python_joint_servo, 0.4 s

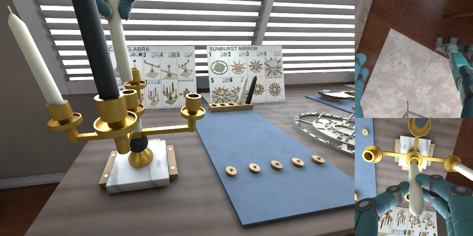R joints 107 56 -66 104 106 -99 -1, 432 -109 323, 0 1 -100, 27 96 0, 6, tips 0 -13 145, 12 10 146, -12 11 146. L joints 87 137 -54 120 -55 102 -77, 221 468 396, 0 0 -100, 0 -100 0, 126, tips 0 75 145, 12 -74 147, -12 -74 147. Torso joints 465. Base. Head -34 30. Camera 182 -50 278, 72 -48 -50, -56 -83 0
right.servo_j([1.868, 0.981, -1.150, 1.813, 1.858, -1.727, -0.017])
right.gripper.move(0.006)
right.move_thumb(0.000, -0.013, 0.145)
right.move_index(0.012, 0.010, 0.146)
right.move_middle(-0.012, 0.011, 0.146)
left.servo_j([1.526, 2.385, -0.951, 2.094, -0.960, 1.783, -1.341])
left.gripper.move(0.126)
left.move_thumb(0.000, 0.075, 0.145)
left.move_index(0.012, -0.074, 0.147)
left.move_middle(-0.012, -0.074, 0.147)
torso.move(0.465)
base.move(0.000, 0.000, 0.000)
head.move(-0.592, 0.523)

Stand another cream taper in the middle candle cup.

right.servo_j([1.844, 0.991, -1.146, 1.845, 1.848, -1.700, -0.004])
right.gripper.move(0.000)
right.move_thumb(0.000, 0.001, 0.138)
right.move_index(0.012, -0.002, 0.141)
right.move_middle(-0.012, -0.001, 0.141)
